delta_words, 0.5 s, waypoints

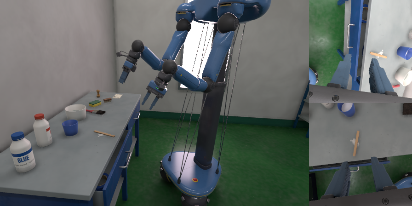R -190 253 1052, -42 90 -9, 4 12 99, 42. L -25 331 853, -47 88 -4, -87 -46 16, 36. Camera 747, 1 35 94, 100 -3 0

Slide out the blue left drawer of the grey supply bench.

R left 45 up 67 near 98 tipaway 7 cw 11 tipleft 2 L left 62 up 27 away 7 tipaway 7 ccw 2 tipleft 2
